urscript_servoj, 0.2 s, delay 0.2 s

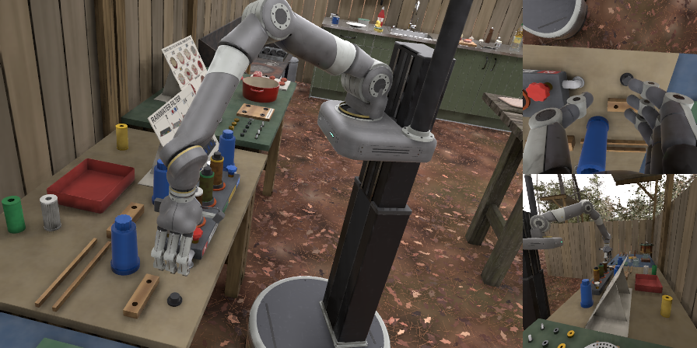R joints -15 62 26 83 -47 50 -29, 593 337 110, 1 0 -100, 34 94 0, 59, tips 0 -41 176, 30 39 178, 0 41 179, -30 40 178. Torso joints 931. Base. Camera 595 1159 813, -19 -86 -48, -98 15 12
servoj([-0.2680, 1.0748, 0.4483, 1.4450, -0.8279, 0.8758, -0.5077])
rq_move(157)
set_thumb([0.000, -0.041, 0.176])
set_index([0.030, 0.039, 0.178])
set_middle([0.000, 0.041, 0.179])
set_ring([-0.030, 0.040, 0.178])
set_torso([0.931])
set_base([0.000, 0.000, 0.0000])

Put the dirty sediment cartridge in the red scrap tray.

servoj([-0.1078, 0.8899, 0.4757, 1.6729, -0.7934, 0.8415, -0.5763])
rq_move(152)
set_thumb([0.000, -0.043, 0.176])
set_index([0.030, 0.041, 0.178])
set_ring([-0.030, 0.041, 0.178])
set_base([0.000, 0.000, 0.0004])
